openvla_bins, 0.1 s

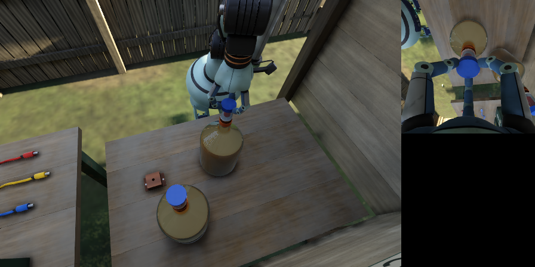R 82 -86 548, 1 51 86, -35 80 -48, 37, tips 0 -27 144, 22 14 144, -23 15 145. Base. Camera 1497, 0 -52 -85

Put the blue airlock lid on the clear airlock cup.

128 128 128 128 128 128 40 128 116 138 142 136 145 114 136 146 128 128 128
